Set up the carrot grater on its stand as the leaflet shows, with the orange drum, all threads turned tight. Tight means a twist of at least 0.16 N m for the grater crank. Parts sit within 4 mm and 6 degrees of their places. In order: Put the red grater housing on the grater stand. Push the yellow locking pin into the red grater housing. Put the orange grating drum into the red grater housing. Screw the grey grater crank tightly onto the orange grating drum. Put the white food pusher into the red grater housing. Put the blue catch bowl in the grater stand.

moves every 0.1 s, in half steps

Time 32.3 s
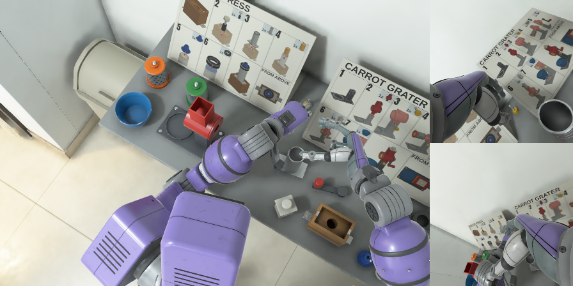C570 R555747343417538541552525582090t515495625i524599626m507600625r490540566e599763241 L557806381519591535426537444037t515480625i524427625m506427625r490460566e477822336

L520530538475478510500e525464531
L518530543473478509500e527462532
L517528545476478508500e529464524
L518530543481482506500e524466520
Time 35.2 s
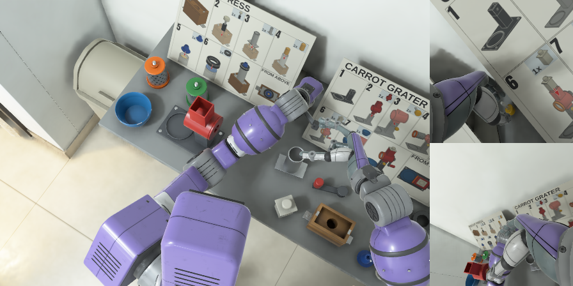C570 R555747343417538541552525582090t515495625i524599626m507600625r490540566e599763241 L570830405504599512440512421037t515480625i524427625m506427625r490460566e492806344

L502546505e486502508
L502534505e492502503
L500522504e496502500
L502514501
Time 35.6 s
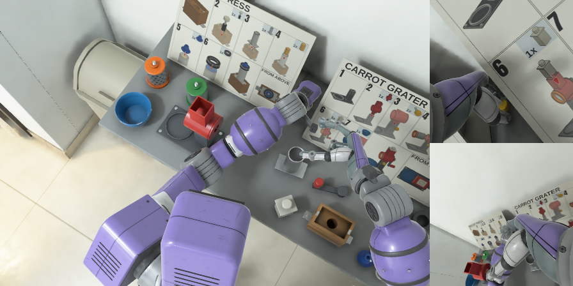C570 R555747343417538541552525582090t515495625i524599626m507600625r490540566e599763241 L571837406505599512440512421038t515480625i524427625m506427625r490460566e490807344

hold
L500508500
hold
hold
L499506502497500503500
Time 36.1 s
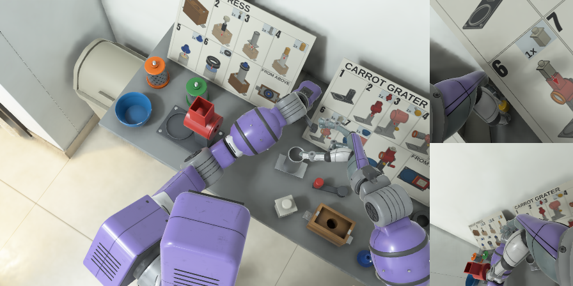C570 R555747343417538541552525582090t515495625i524599626m507600625r490540566e599763241 L571837406504599511440512421038t514480625i524427625m506427625r490460566e490807344

L500506500494500504500
L500504500494500504500t501500500
L500504500493500506500
hold
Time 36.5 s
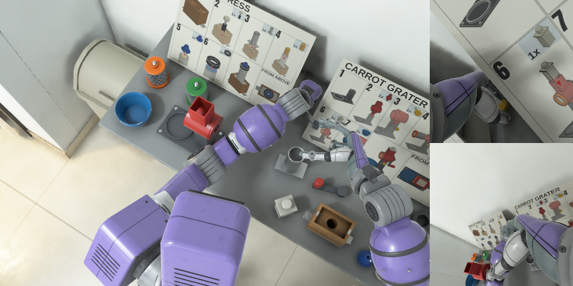C570 R555747343417538541552525582090t515495625i524599626m507600625r490540566e599763241 L571837406500600506440505420037t515479624i524427625m506427625r490460566e492804345

Lt501501500
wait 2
Lt500496500i500505500m500505500
hold
Lt500496500i500505500m500505500
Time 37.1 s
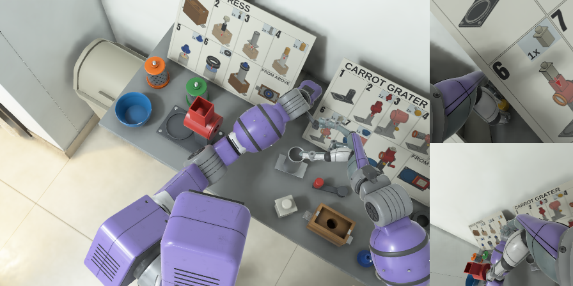C570 R555747343417538541552525582090t515495625i524599626m507600625r490540566e599763241 L570837406500600506440505420031t515477624i524431626m506431625r490460566e492804345

Lt500496500i500505500m500505500
Lt500496500i500505500m500505500
Lt500496500i500506500m500505500
Lt500495500i500506500m500505500
